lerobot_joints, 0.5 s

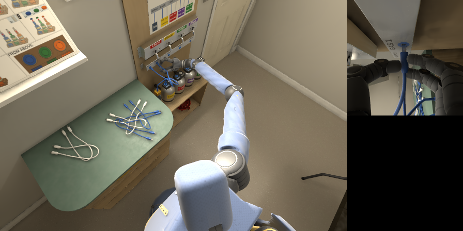R joints 51 60 -60 53 -15 66 -116, 947 -617 898, 56 83 -1, -9 5 -99, 7, tips 0 -18 159, 15 12 162, -15 11 161. Torso joints 641. Base. Camera 154 46 1950, 32 -36 -88, -69 -72 5
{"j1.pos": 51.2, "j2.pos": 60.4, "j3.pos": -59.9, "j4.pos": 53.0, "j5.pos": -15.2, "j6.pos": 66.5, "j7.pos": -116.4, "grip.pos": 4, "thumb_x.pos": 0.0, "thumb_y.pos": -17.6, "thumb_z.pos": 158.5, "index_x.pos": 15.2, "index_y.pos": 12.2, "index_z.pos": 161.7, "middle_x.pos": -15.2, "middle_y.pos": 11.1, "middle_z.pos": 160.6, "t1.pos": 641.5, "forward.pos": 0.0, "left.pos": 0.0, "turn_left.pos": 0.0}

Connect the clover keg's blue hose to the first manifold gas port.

{"j1.pos": 52.4, "j2.pos": 59.6, "j3.pos": -61.0, "j4.pos": 51.4, "j5.pos": -15.3, "j6.pos": 67.0, "j7.pos": -116.5, "grip.pos": 0, "thumb_x.pos": 0.0, "thumb_y.pos": 0.1, "thumb_z.pos": 147.4, "index_x.pos": 15.2, "index_y.pos": -5.8, "index_z.pos": 151.3, "middle_x.pos": -15.2, "middle_y.pos": -3.6, "middle_z.pos": 152.1, "t1.pos": 641.4, "forward.pos": 0.0, "left.pos": 0.0, "turn_left.pos": 0.0}
